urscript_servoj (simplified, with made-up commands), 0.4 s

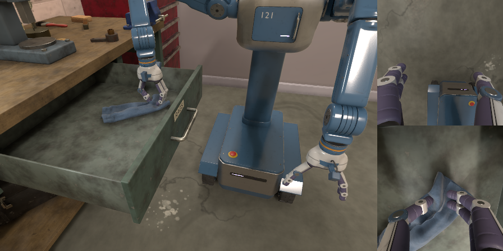R joints 157 67 118 100 58 120, 413 -403 647, -1 3 -100, 2 100 3, 25, tips 0 -22 145, 12 21 146, -12 20 146. L joints 113 -7 82 6 -26 92, 589 176 539, 5 -1 -100, 1 -100 1, 126, tips 0 75 145, 12 -74 147, -12 -74 147. Torso joints 484. Camera 1103 -30 1085, -76 -26 -59, -30 95 -3
right: servoj([2.7354, 1.1750, 2.0560, 1.7513, 1.0069, 2.1010])
right: rq_move(204)
right: set_thumb([0.000, -0.022, 0.145])
right: set_index([0.012, 0.021, 0.146])
right: set_middle([-0.012, 0.020, 0.146])
left: servoj([1.9698, -0.1212, 1.4393, 0.1024, -0.4610, 1.6020])
left: rq_move(0)
left: set_thumb([0.000, 0.075, 0.145])
left: set_index([0.012, -0.074, 0.147])
left: set_middle([-0.012, -0.074, 0.147])
set_torso([0.484])

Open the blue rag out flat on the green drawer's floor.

right: servoj([2.7672, 1.2388, 2.0411, 1.7217, 1.0678, 2.0838])
right: rq_move(182)
right: set_thumb([0.000, -0.026, 0.145])
right: set_index([0.012, 0.027, 0.147])
right: set_middle([-0.012, 0.026, 0.147])
left: servoj([1.9701, -0.1215, 1.4397, 0.1018, -0.4605, 1.6030])
